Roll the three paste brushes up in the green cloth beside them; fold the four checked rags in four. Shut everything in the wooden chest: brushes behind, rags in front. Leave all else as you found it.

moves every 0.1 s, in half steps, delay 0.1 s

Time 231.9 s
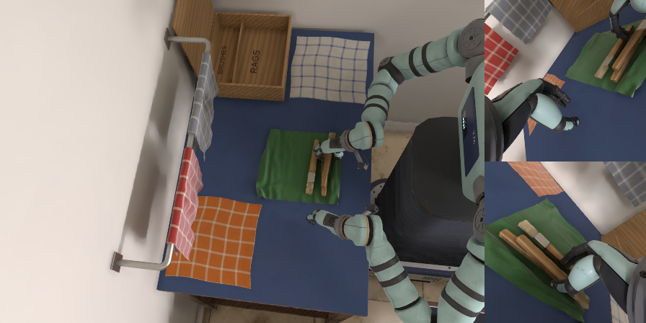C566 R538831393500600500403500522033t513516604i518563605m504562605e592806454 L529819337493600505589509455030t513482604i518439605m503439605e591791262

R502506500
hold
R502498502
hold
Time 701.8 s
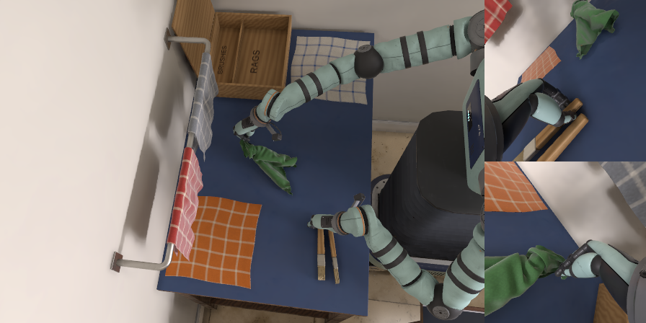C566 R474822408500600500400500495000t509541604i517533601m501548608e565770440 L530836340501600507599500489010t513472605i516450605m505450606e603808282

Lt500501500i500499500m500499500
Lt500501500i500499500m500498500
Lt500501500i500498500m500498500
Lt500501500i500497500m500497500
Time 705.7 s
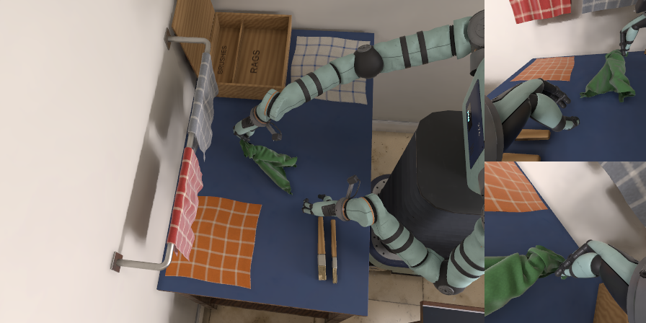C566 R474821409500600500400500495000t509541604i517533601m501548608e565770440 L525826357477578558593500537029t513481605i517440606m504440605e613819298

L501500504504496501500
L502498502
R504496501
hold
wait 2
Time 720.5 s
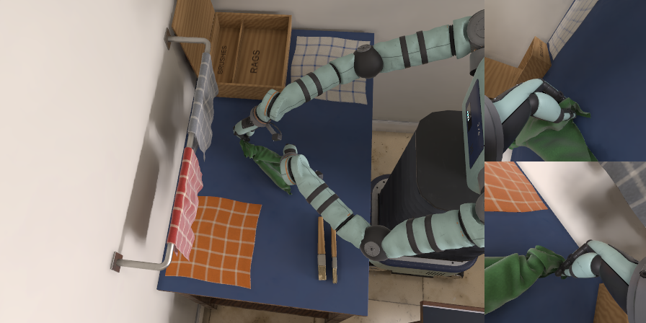C566 R474822408500600500400500495000t509541604i517533601m501548608e565770440 L507834392486599500505500400000t513469605i519459605m503461606e562790316

hold
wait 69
R506496501 L502492500
R506496503 L502488500
R509496507 L502484500
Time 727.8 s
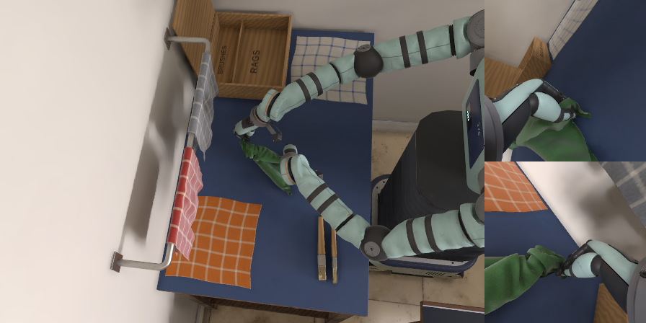C566 R474822409500600500400500495000t509541604i517533601m501548608e565771441 L507833392486599500505500400000t513468605i519459605m503461606e562790316

R511494509 L502480500
R511494511 L500476500
R512496513 L500474500
R511496511 L500474500
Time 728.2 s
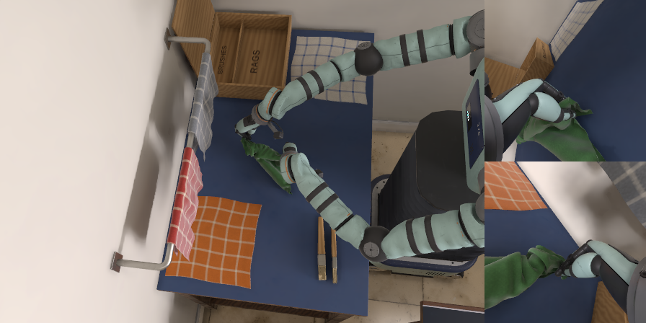C566 R475821411500600500400500495000t509541604i517533601m501548608e566773445 L507829392486599500505500400000t513468605i519459605m503461606e561788315

R509496511 L500474500
R511498511e500498514 L500472500
R511496511 L500472500
R510496513 L502474500
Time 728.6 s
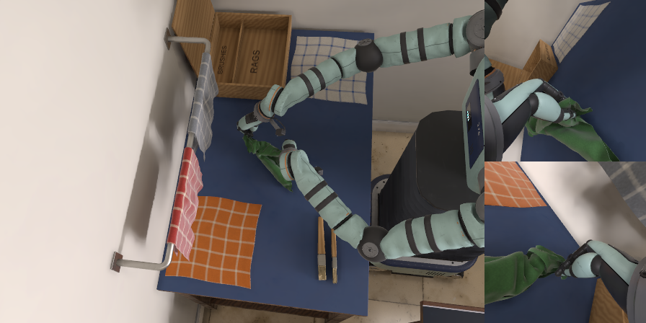C566 R477822413500600500400500495000t509541604i517533601m501548608e567773449 L506824392486599500505500400000t513468605i519459605m503461606e559786314

R512496513 L500474500
R514496512 L498474498500496500500
R514496512 L496476497500494502500
R516496516 L493480495498492502500
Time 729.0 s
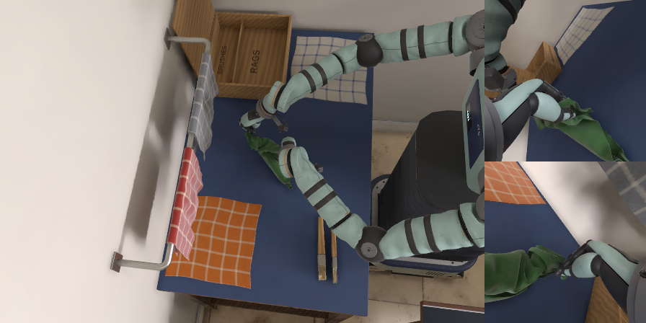C566 R479822416500600500400500495000t509541604i517533601m501548608e568775453 L505819392486599499507500400000t513468605i519459605m503461606e558784314

R518496518 L491480493498488502500
R518496518 L489480493500488502500
R516498518 L489480493500488502500
R516498516 L487482492501488504500
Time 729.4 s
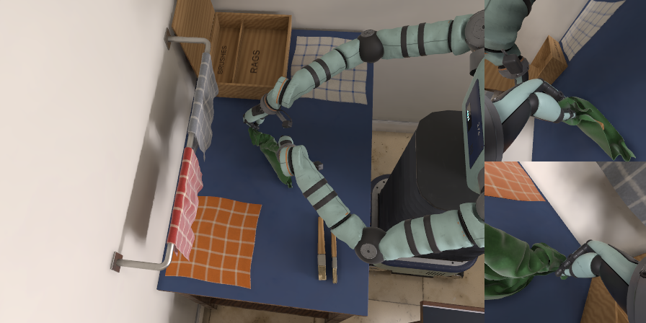C566 R482821420499600500400499495000t509542604i517533601m501548608e571777459 L502815390485599497516500401000t513468605i519459605m502461606e557782313

R516498514 L487484492501488504500
R513498510 L487490490501486504500
R511498509 L485496490502488504500
R511498507 L483502490504488503500
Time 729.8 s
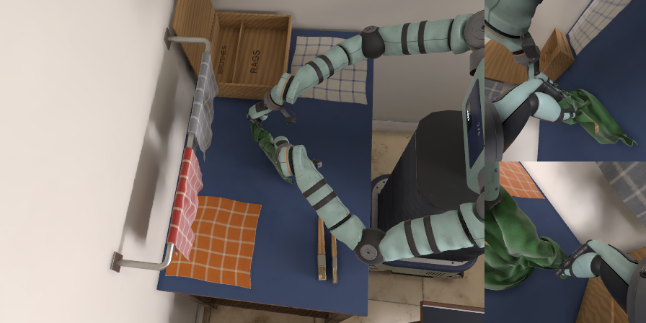C566 R485821422499600500400499495000t509542603i517533602m501548608e573778462 L499814388483598497524501403000t513468605i519459605m502460606e557782312

R509498505 L483504490505488505500
R508496503 L482504488503488506500
R509496505 L482506488502488504500
R509498505t507526485 L482506488504490503500
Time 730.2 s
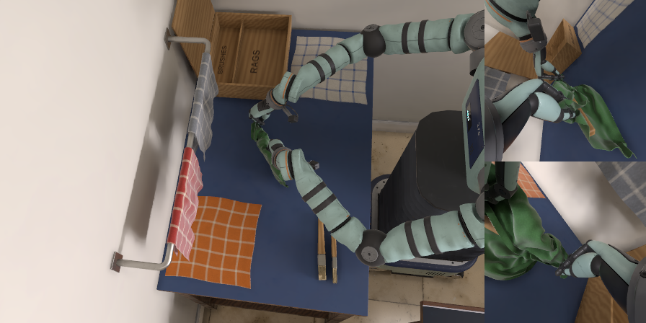C566 R486821422500600500400500495000t510544603i517534602m501548608e573778464 L495815387480598499533505406000t512468605i519459605m502459607e558783311

R507498505 L484506488504490503500
R506496503 L489504489502492504500
R504496503t506524486 L493502493501494504500
hold
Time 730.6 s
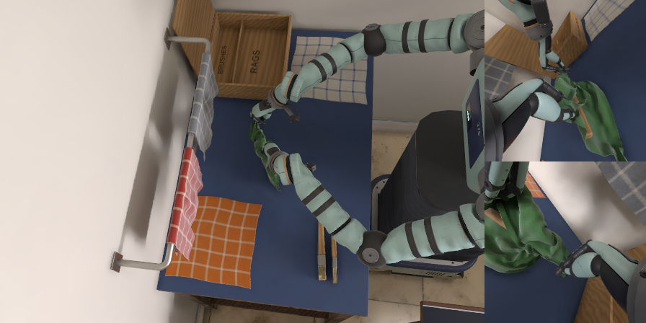C566 R487821423500600500400499495000t510546602i517534602m501548608e574779464 L492816386478598500538509408000t512468605i519459605m502459607e558784311

L499500494
hold
hold
hold
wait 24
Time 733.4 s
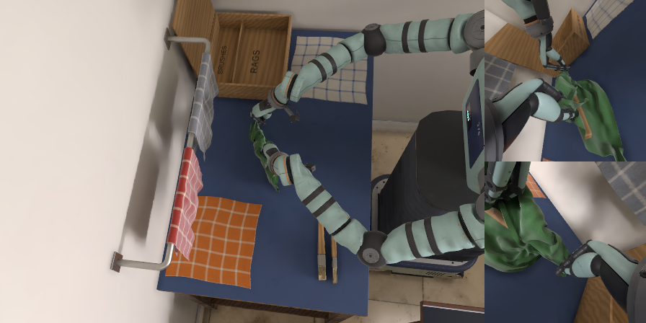C566 R487821423500600500400500495000t510546602i517534602m501548608e574779464 L491816385478597500539509408000t512468605i519459605m502459607e558784311

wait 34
L500500498
L496500501500498502500
L492502503502498504500
L488504504502498504500
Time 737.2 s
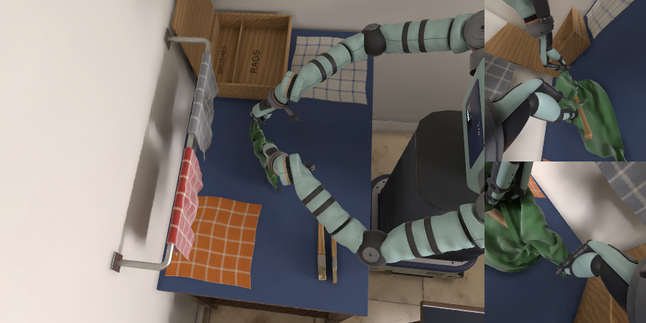C566 R487821423500600500400500495000t510546602i517534602m501548608e574779464 L490817386477597501539511409000t511468605i519459605m502459607e558784312

L485504506502496504500
L485504508503496506500
R504496501 L485504510503498506500
L485504508505498505500
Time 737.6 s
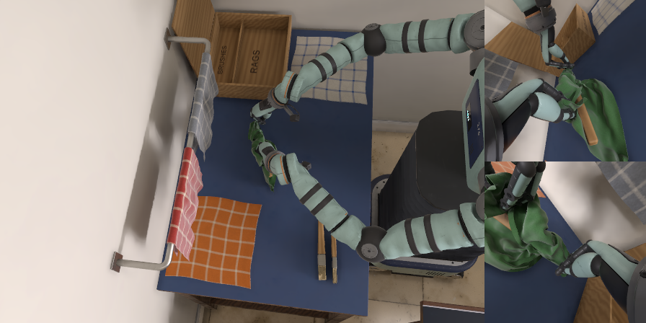C566 R487821423500600500400500495000t510546602i517534602m501548608e574779464 L486818388474596503540514410000t511468605i519459605m502459607e558785315

L487506508
L487510508502498504500
L487512508
L489512505500498502500
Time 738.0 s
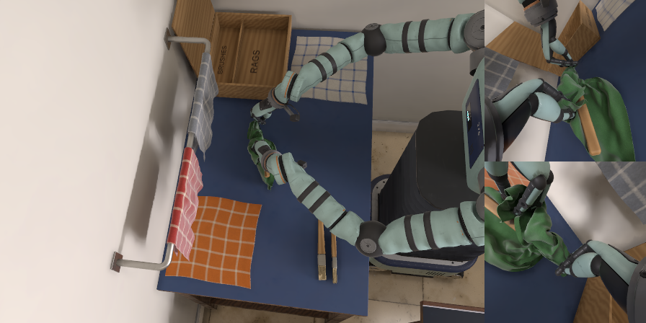C566 R487822423500600500400500495000t510546602i517534602m500548608e574779464 L483820391472596505541517410000t511468605i519459605m502460606e558785318

L489514505
L489516505
L491516505
L491516505
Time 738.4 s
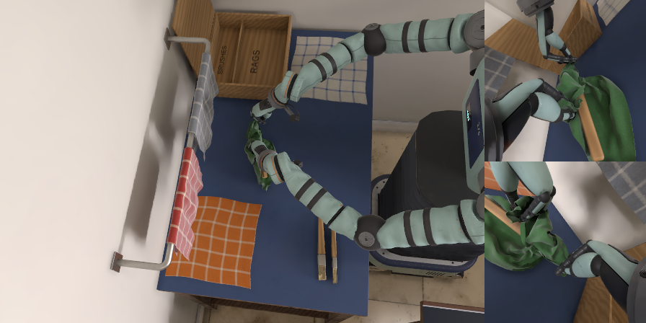C566 R487822423500600500400500495000t510546602i517534602m500548608e574779464 L480823392471596505541517411000t511468605i519460605m502460606e557784322

L491516505
L491516505
L491516505
L493518507
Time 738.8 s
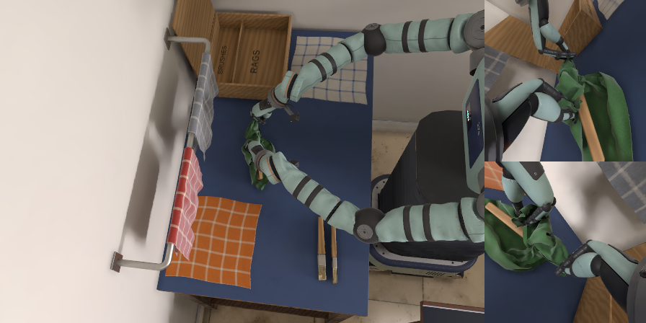C566 R487822424500600500400500495000t510547602i517534602m500548608e574779465 L478827394471596505541517411000t511468605i519460605m502460606e557783327

L495520507
L497518506
L499518504
L498518502
